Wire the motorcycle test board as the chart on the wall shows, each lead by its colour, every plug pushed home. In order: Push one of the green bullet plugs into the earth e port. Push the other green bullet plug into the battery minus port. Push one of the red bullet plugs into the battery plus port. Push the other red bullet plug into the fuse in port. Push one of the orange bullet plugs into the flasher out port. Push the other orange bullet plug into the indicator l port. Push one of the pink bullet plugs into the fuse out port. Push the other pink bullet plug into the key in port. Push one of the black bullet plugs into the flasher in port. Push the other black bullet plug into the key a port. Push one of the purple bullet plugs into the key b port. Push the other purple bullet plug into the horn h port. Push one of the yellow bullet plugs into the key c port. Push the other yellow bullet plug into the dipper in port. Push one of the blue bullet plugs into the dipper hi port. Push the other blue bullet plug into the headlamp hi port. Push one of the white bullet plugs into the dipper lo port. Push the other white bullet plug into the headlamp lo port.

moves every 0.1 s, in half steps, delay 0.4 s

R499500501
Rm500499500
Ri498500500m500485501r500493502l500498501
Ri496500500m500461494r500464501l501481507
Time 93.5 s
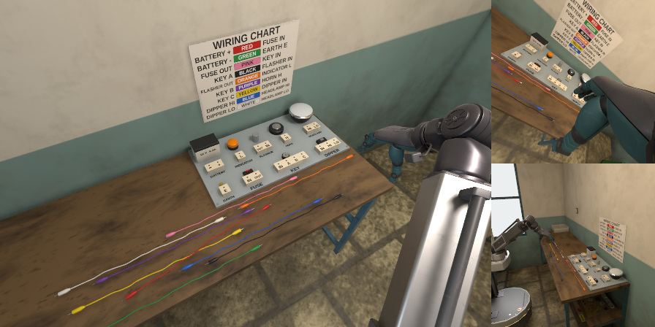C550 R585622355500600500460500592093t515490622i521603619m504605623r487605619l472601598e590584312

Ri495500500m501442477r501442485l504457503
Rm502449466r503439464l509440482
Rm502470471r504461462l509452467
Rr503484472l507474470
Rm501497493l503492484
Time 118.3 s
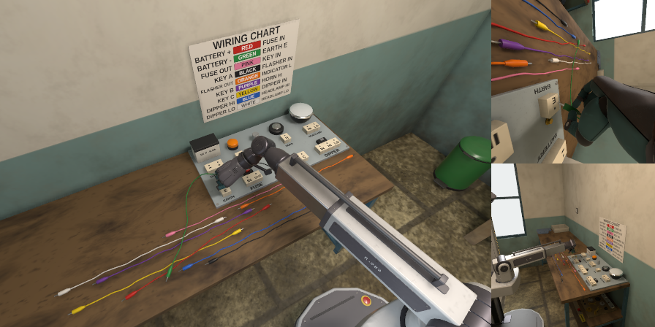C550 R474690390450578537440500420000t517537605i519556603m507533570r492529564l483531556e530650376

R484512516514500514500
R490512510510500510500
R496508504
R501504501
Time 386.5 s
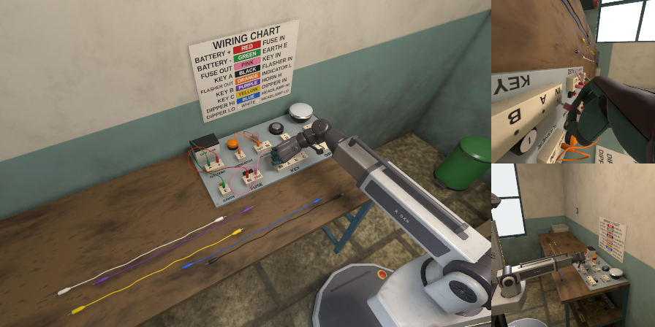C550 R526693423442568545440502420000t518537604i519557604m507532570r492529564l483531556e583657404

R507498499496500510500
R504500499
R503504500t501503498i501496498
R501506501501500504500t500502499i500497499m500501503r499501501l501500503
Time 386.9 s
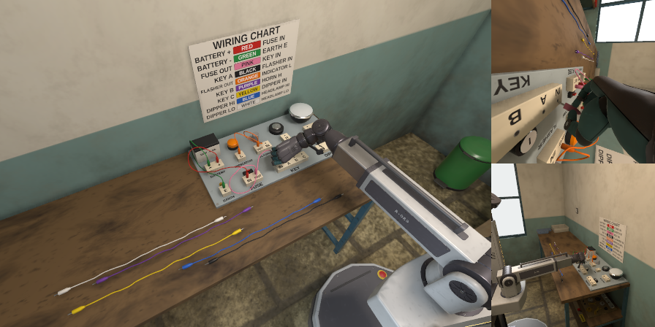C550 R526693423441567545440500420000t518537604i519557604m507532570r492529564l483531556e584658404

R506502500509500511500m500501505r499501503l501500505
R508500497517500520500m500501505r499500503l501500506
R510500496521502524500m500501504r500500502
R508500497520502525500
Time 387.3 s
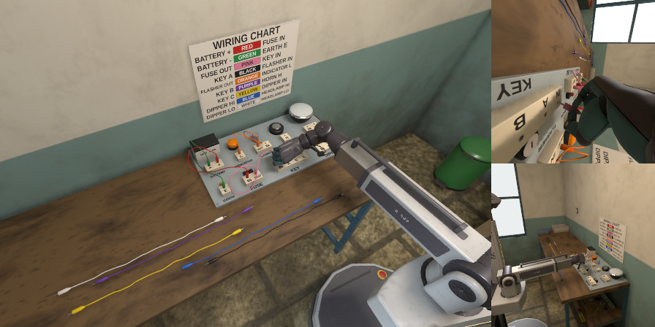C550 R527693422438565544440497420000t518537604i519557603m507532570r492529564l483531556e586660404

R508500497518500524500t501503498i501496497m500500501
R508500497517500520500r500500498l500501501
R508500494511500511500i501497498m500499499r500500497l500501500
R507500496t500502499r500500498l500501501
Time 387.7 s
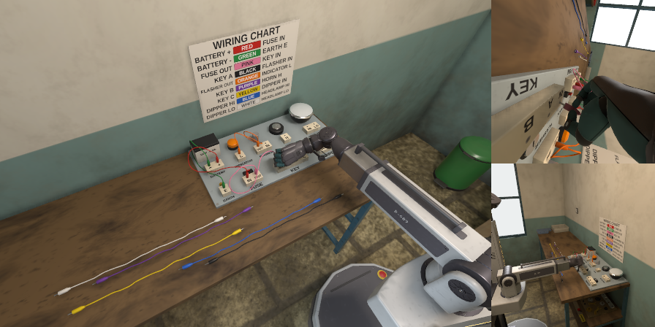C550 R528693422431552550440498420000t518537604i519557604m507533575r492529569l483530561e590664399

Ri500498499m500500501
Rr499500501l501500502
Rm500501502
R501500501l501500502
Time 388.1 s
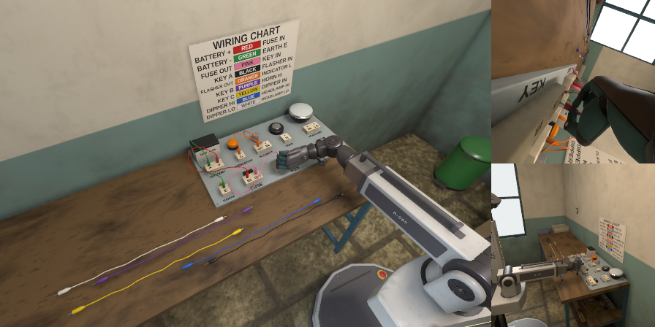C550 R529692421425536555440499420000t518537604i519556603m507533576r492530569l483531561e595670395

Rt501503498i501497499
R501500501501500499500t501505497i501496498m500500498r500500497l501500499
R501500501503500500500i501495497m500499496r500499496l501500497
Rt501506496m500499496l501500497
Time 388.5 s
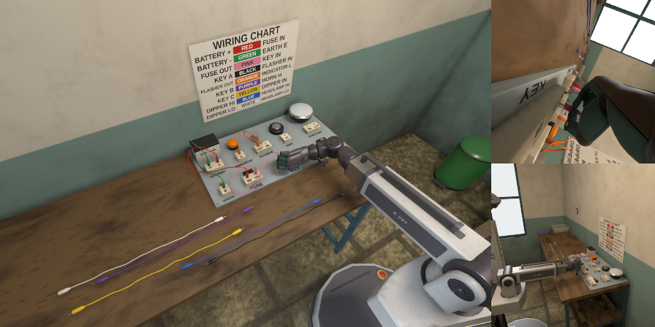C550 R530692421425535555441499420000t517537604i519557603m507533577r492530569l483531562e595670395

Rm500499496r500500496l501500497
Rm500500496r500500496
R503502500
hold
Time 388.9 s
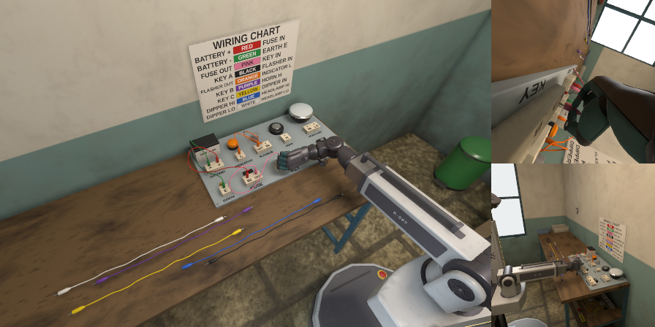C550 R530692421425535556441500420000t518537604i520556603m507534576r492530569l483531562e595670395

R500502503
hold
R497502503
R500502500t501508496i501494497l501500500
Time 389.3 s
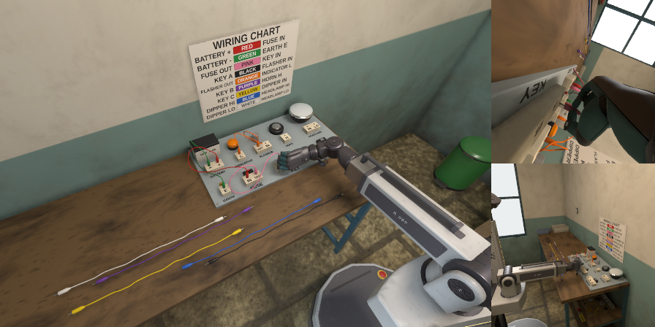C550 R530692420425535556441500420000t518537604i519556603m507533571r492529565l483531558e595670394

R501504499t501509495i501493496
Rt502510494i502492495
R501504501t502511493i502491494
R501504504t502513492i502489493
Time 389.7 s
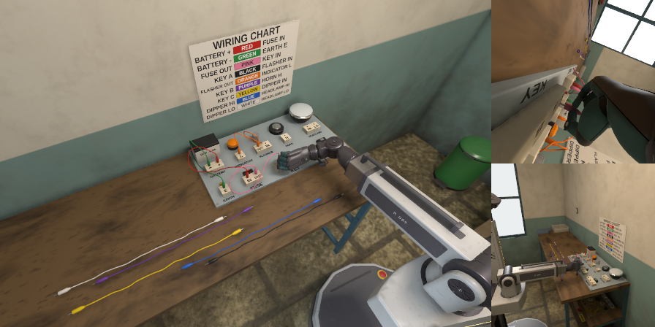C550 R530692421425535556441500420000t518537604i519556603m507533570r492529564l483531557e595670395

Rt503513492
R501504504
R500504503
R499504501
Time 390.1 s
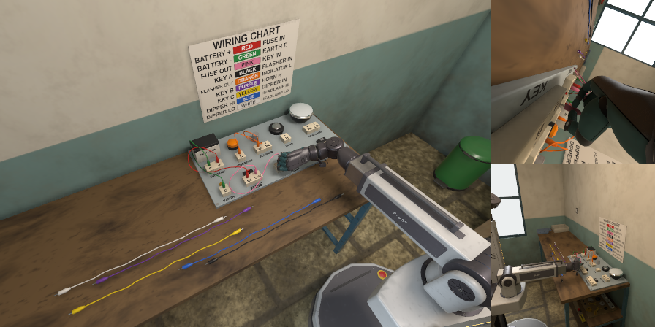C550 R530692420425535556441500420000t517537604i521556603m507533570r492529564l483531557e595670394

hold
hold
R500504503
hold
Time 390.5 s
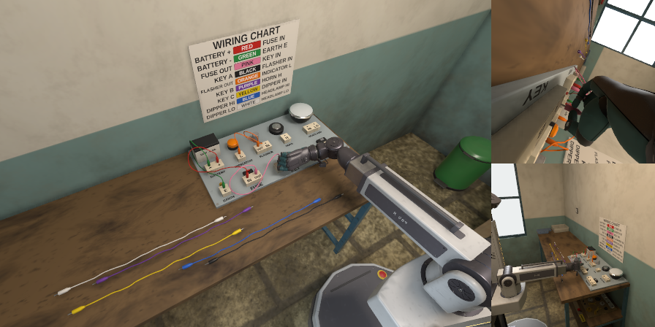C550 R530693420425535556441500420000t517537604i520556603m507533570r492529564l483531557e595671394

R501504501
hold
R501504504
R500504506
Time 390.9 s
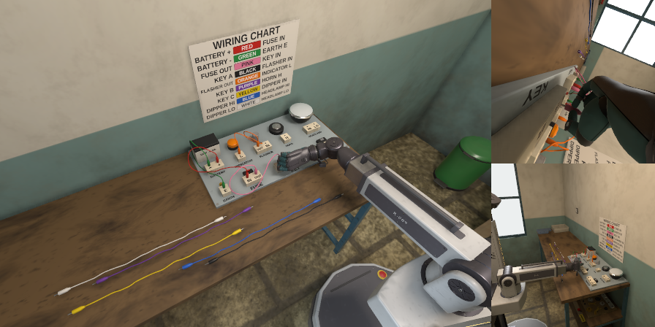C550 R530693420425535556441500420000t517537604i520556603m507533570r492529564l483531557e595671394

R499506504
R497506503
R499506501
R500504500
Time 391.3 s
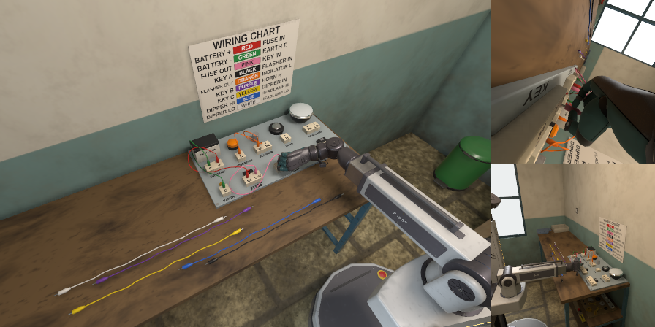C550 R530693420425535556441500420000t517537604i520556603m507533570r492529564l483531557e596671394

hold
R501504501
Rt504514491
R501504504
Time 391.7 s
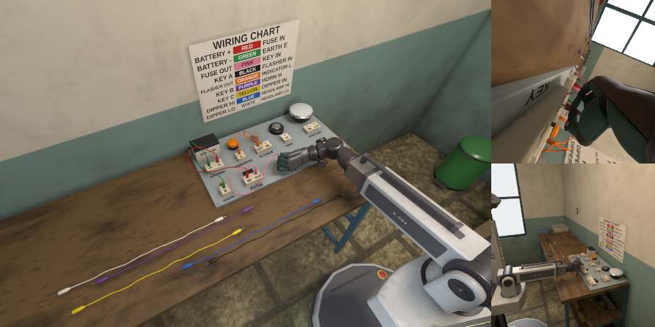C550 R530693421425535556441500420000t517537604i520556603m507533570r492529564l483531557e595671395

R500504503
hold
hold
Rt504516489i502487492
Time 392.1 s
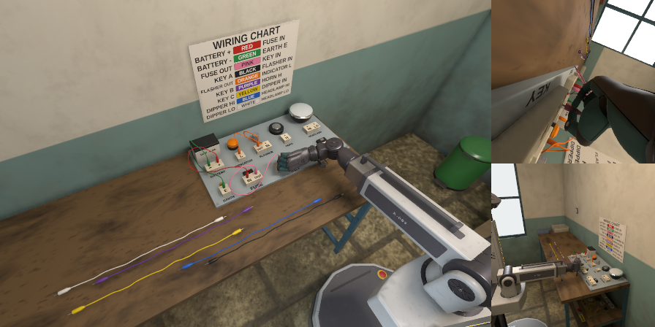C550 R530693420425535556441500420000t517537604i520556603m507533570r492529564l483531557e595671394

Rt505524482i504481485m500500501l501500501
Rt506527478i505479482
R499504501t506527477i506479481m500499500l501500500
R499508501m500500499
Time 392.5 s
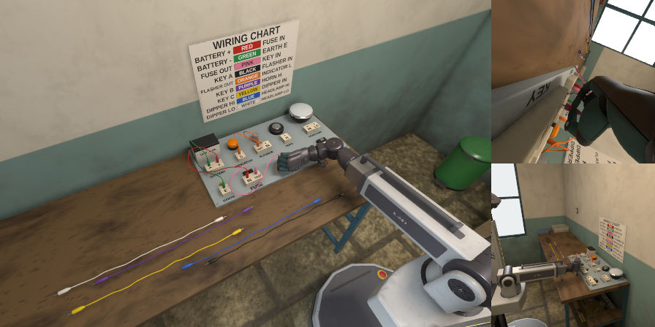C550 R530693420425535556441500420000t517537604i520556603m507533570r492529564l483531557e595671395

R499514501
R499516501
R496518501
R497520503
